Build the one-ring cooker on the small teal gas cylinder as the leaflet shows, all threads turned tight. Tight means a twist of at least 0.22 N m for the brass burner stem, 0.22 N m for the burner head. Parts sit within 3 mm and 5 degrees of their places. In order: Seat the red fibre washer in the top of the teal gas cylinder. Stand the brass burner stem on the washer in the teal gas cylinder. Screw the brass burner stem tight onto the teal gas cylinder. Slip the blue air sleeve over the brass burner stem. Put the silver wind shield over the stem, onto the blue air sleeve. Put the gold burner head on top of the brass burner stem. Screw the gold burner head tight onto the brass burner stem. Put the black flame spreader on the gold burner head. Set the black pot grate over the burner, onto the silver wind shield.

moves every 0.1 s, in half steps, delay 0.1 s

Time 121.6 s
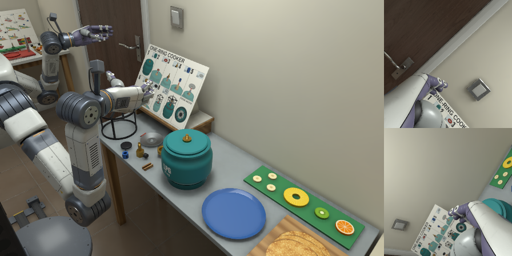C534 R457587441485500599594532514096t515488623i521606624m504606625r487607622l472604602e429661393 L408591567600503491491508401096t515512623i521394624m504394625r487393622l472396602e324664570

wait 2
R500502504
R503502510498498500500
R505506518496496500500e507500510
R508506526496494500500e511498515
R508510534494492498500e513500519
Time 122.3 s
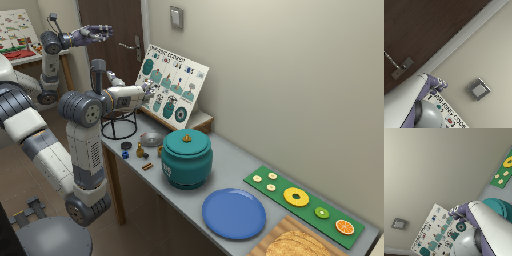C534 R458587443484501599593533515096t515488623i521606624m504606625r487607622l472604602e429661393 L408591567600503491491508401096t515512623i521394624m504394625r487393622l472396602e324664570

R507510542492490498500e515498519
R507514550490488499500e517498523
R505514558490486497500e520496529
R506516566488486497500e522496531
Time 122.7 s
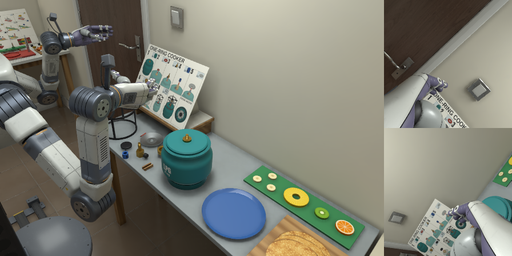C534 R459589450478506597593533519096t515488623i521606624m504606625r487607622l472604602e432661397 L408591567600503491491508401096t515512623i521394624m504394625r487393622l472396602e324664570

R502518572486484495500e522494535
R499520578484482495500e524492537
R493520585484480493500e526490540
R489520591481480491500e529488542
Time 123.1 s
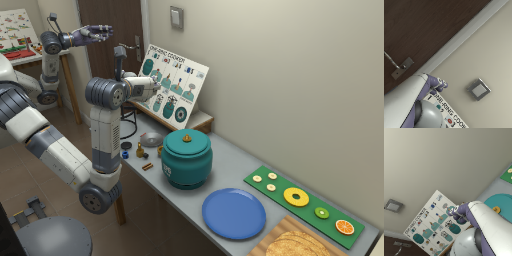C534 R459593463468515594591532526096t515488623i521606624m504606625r487607622l472604602e436660403 L408590567600503491491508401096t515512623i521394624m504394625r487393622l472396602e324664570

R486522595479480487500e529484544
R480524599477478485500e529482546
R472526600477476483500e529480548
R466528600475476481500e529476550
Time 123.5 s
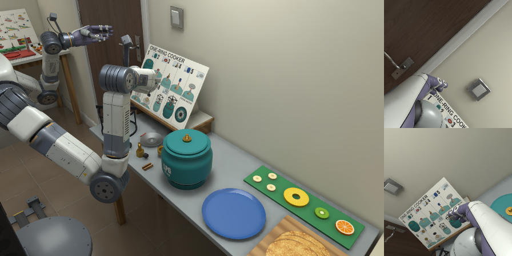C534 R456598480457530586589529534096t515488623i521606624m504606625r487607622l472604602e441657411 L408591567600503491491508401096t515512623i521394624m504394625r487393622l472396602e324664570

R462530598475476479500e527472550
R458532599473474478500e527470550
R453536593472474476500e527466550
R449538589472474472500e525464551
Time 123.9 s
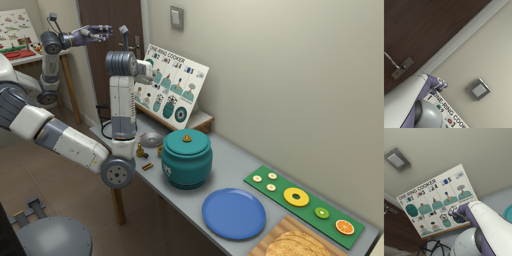C534 R448604499450549571586524544096t515488623i521606624m504606625r487607622l472604602e446652421 L408591567600503491491508401096t515512623i521394624m504394625r487393622l472396602e324664570

R449542583470476470500e525462547
R449544577470476468500e523458547
R450548569470478468500e521458545
R454550561470478466500e519458543
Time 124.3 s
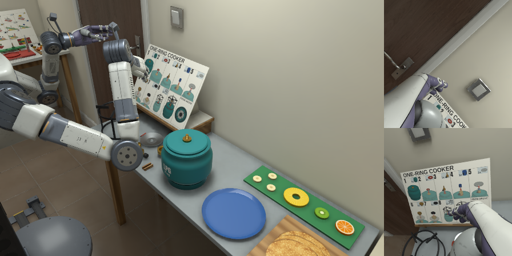C534 R439613514451571551582517554096t515488623i521606624m504606625r487607622l472604602e451644430 L408591567600503491491508401096t515512623i521394624m504394625r487393622l472396602e324664570

R457552553470478464500e516454541
R463554544472478464500e514454535
R468554538472480464500e512454535
R474554532472482464500e510454535
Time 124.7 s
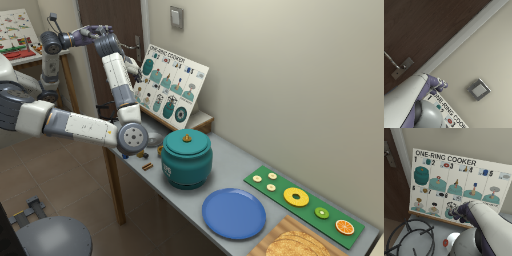C534 R431623523464588529577510563096t515488623i521606624m504606625r487607622l472604602e454636438 L408591567600503491491508401096t515512623i521394624m504394625r487393622l472396602e324664570

R479550525474484464500e510454531
R487548519474484466500e508456528
R493546512476486467500e507458522
R498544508476488469500e505460520
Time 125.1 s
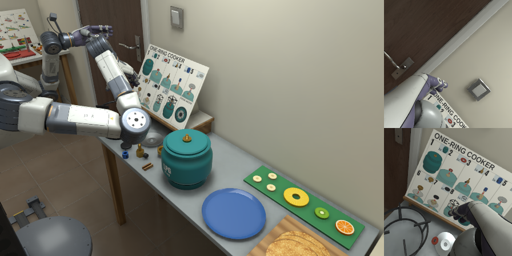C534 R427633528484598510571505570096t515488623i521606624m504606625r487607622l472604602e456627444 L408591567600503491491508401096t515512623i521394624m504394625r487393622l472396602e324664570

R502540504478488469500e505464516
R504536502480490471500e505464514
R508532500482492475500e501468516
R510528497485494477500e503470510
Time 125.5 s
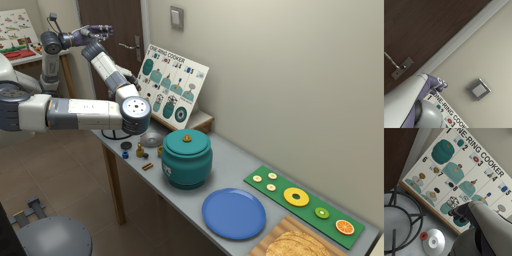C534 R428641528503600495566502575096t515488623i521606624m504606625r487607622l472604602e457620448 L408591567600503491491508401096t515512623i521394624m504394625r487393622l472396602e324664570

R510522495485494481500e501476510
R510518495487494483500e500478508
R508514498489496487500e500480508
R506510498493496490500
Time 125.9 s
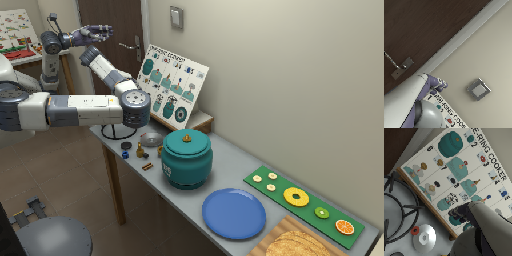C534 R431646527517597485563500578096t515488623i521606624m504606625r487607622l472604602e457615450 L408590567600503491491508401096t515512623i521394624m504394625r487393622l472396602e324664570

R504506498496498494500
hold
hold
hold
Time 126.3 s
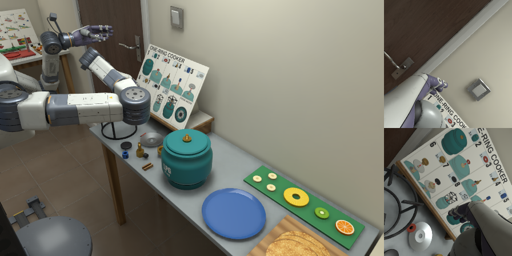C534 R432647527522596482562500579096t515488623i521606624m504606625r487607622l472604602e457613451 L408591567600503491491508401096t515512623i521394624m504394625r487393622l472396602e324664570

hold
Ri499500500m500493500r500499500
Ri497500500m500467494r500480501l501492504
Ri495500500m501445473r501448487l503463506
Ri495500500m502450457r502438457l507439486
Rm502474462r502460448l506448460
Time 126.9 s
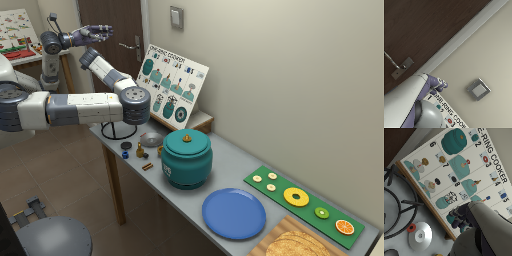C534 R432647527522596482562500579085t515488623i518605624m504570617r488580621l473590608e457613451 L408591567600503491491508401096t515512623i521394624m504394625r487393622l472396602e324664570

Rr502488462l504475456
Rm500498493r501499488l500497475
Rm500499494r500500498l500500492
Rr500500498l501500498
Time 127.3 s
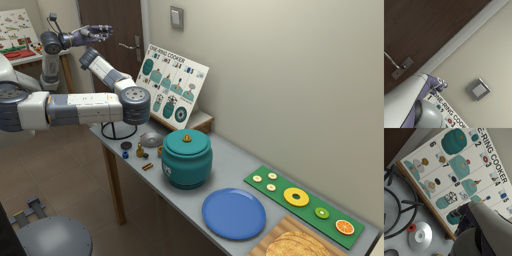C534 R432647527522596482562500579072t515488623i515605624m506544579r490540569l479538565e457614451 L408591567600503491491508401096t515512623i521394624m504394625r487393622l472396602e324664570

Rr500500497l500500496
Rl500501497
Rl500500498
Rl500500499
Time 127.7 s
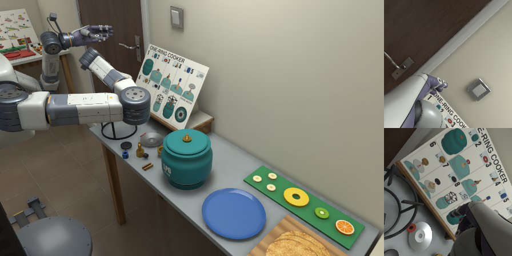C534 R432647527522596482562500579072t515488623i515605624m506543574r490540567l479539560e457614451 L408591567600503491491508401096t515512623i521394624m504394625r487393622l472396602e324664570

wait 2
R527510514498494506500t500506502i500488502
R554526529497490512500t500512501i500483498
R568564536497488518500i500485496
R560600532497488518500t500510499i500487486
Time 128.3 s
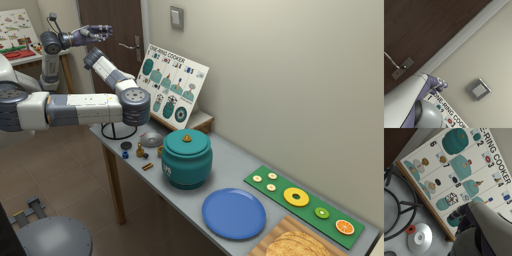C534 R436649529520596482559503581059t515494625i515593625m506543574r490540567l478539560e457614449 L408590567600503491491508401096t515512623i521394624m504394625r487393622l472396602e324664570

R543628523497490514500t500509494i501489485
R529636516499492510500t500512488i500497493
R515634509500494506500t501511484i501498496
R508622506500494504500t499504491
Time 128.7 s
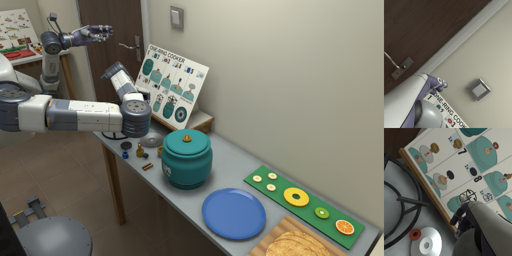C534 R445670534511597480553511584037t516509619i516579610m506543574r490540567l478539560e457623445 L408591567600503491491508401096t515512623i521394624m504394625r487393622l472396602e324664570

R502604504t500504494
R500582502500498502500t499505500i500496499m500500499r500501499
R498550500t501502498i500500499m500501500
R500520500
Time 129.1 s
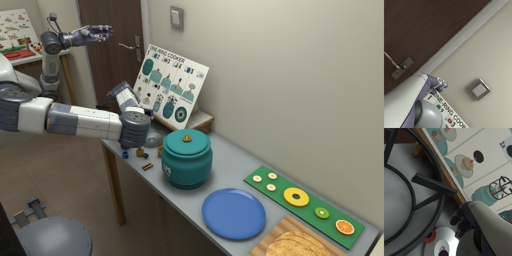C534 R446690535510598480551512585028t515516608i516577608m506543574r490540566l478539560e455632444 L408591567600503491491508401096t515512623i521394624m504394625r487393622l472396602e324664570

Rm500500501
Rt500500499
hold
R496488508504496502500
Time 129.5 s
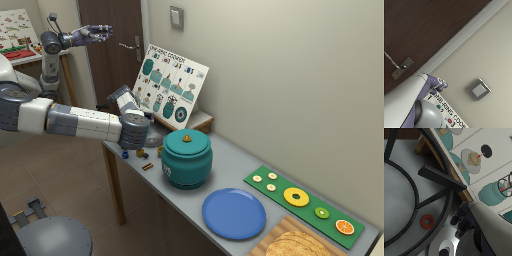C534 R446692535509598481551512585029t516517607i516577607m506543575r490541566l478539559e454633444 L408591567600503491491508401096t515512623i521394624m504394625r487393622l472396602e324664570

R491468521512486505500
R486464531521476511500
R484486535525470517500
R488518529523472517500
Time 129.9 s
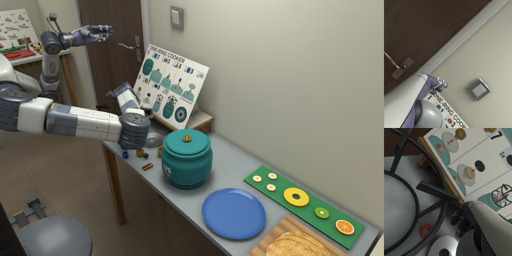C534 R444688539507599490541507591028t516517607i516577607m506543575r490541566l478539559e455632443 L408591567600503491491508401096t515512623i521394624m504394625r487393622l472396602e324664570

R493544520517480511500
R496546508510488505500
R498530502
hold
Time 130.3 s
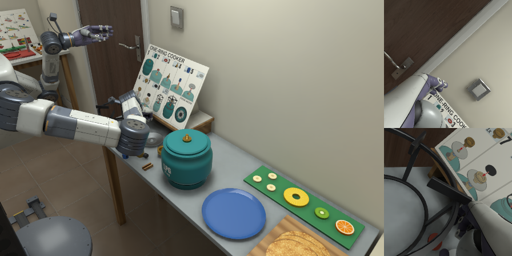C534 R442695543500600500529500596028t516517607i516577607m506543575r490541566l478539559e454636440 L408591567600503491491508401096t515512623i521394624m504394625r487393622l472396602e324664570

hold
hold
R500518500t500501500
R500534498i500499500
R500548498
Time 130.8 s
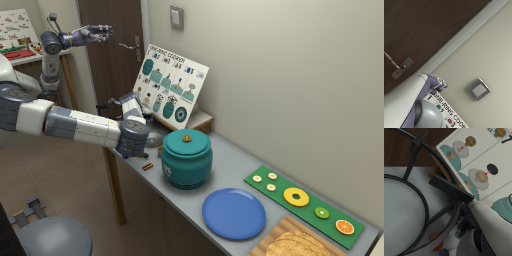C534 R442695543500600501529499596028t516517607i516577607m506543575r490541566l478539559e454637439 L408591567600503491491508401096t515512623i521394624m504394625r487393622l472396602e324664570

R500548500
R500542500498500500500
R500530500t500499500
R500516500
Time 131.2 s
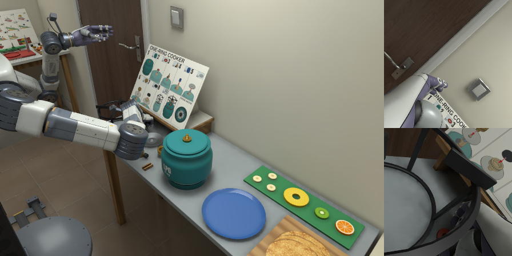C534 R442704543500600500529500596027t516518607i516576607m506543575r490541566l478539559e452641440 L408591567600503491491508401096t515512623i521394624m504394625r487393622l472396602e324664570

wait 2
Ri500500501
hold
Rt500505500i500495501
Rt501505500
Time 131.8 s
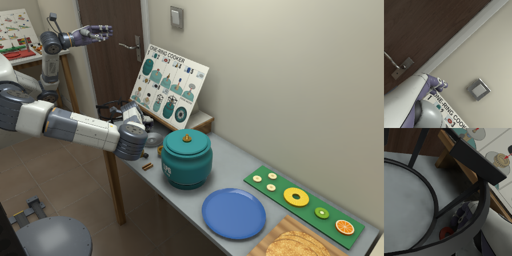C534 R442706543500600500529500596027t516517607i516576607m506543575r490541566l478539559e452641440 L408591567600503491491508401096t515512623i521394624m504394625r487393622l472396602e324664570

Ri501495500
Rt501502500i501495500
Ri500495500
Rt500501500i500495501
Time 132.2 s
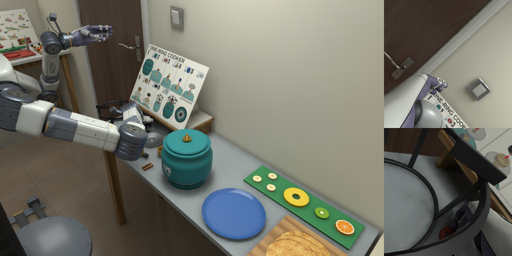C534 R442706543500600500529500596019t517522607i517569607m506543575r490541566l478539559e452641440 L408591567600503491491508401096t515512623i521394624m504394625r487393622l472396602e324664570

Rt500503500i500496501
Rt500501499i500499499m500500499
Rt500503499i500498499m500500497r500500497l501501498
hold
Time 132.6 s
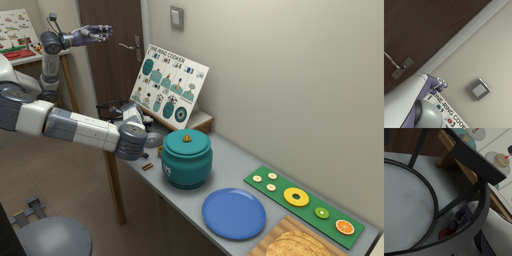C534 R442706543500600500529500596017t517523606i517567607m506543574r490541566l478539559e452641440 L408591567600503491491508401096t515512623i521394624m504394625r487393622l472396602e324664570

Rt500504499i500496499m500500497r500500497l501500497
Ri501495499m500500497r500500497l500500498
Rm500500497l500500498
Rm500500497r500500497l500500498
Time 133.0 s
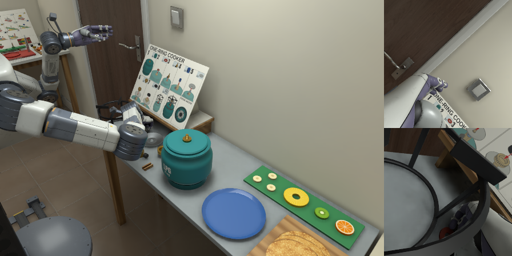C534 R442706543500600500529500596017t517524607i517568607m506543570r490541561l479540556e452641440 L408590567600503491491508401096t515512623i521394624m504394625r487393622l472396602e324664570

hold
R500500500m500500497r500501498l500501498
R500482500
R502458500
R504428498m500501499r499501499l500501499
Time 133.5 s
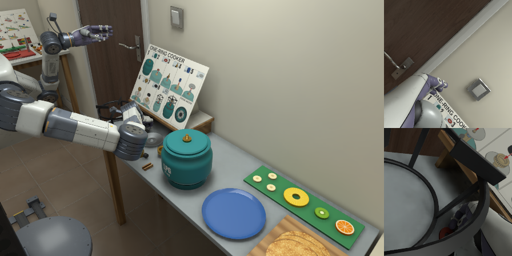C534 R442705543500600499529501596016t517524607i517568608m506543566r490541559l479540553e452641440 L408591567600503491491508401096t515512623i521394624m504394625r487393622l472396602e324664570

R506406494
R511386485
R519372477
R526368464500504502500
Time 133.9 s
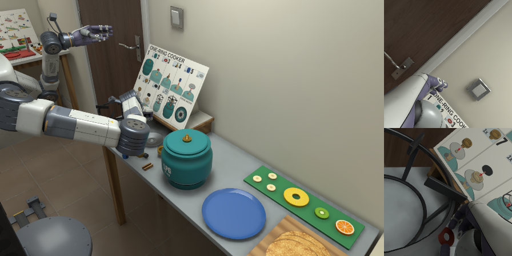C534 R443690542500600500529500596017t517524607i517568608m506544565r490542558l478541553e455633438 L408591567600503491491508401096t515512623i521394624m504394625r487393622l472396602e324664570

R533372456500508502500
R541380445500512500500
R546386437500516500500
R554396427500518500500
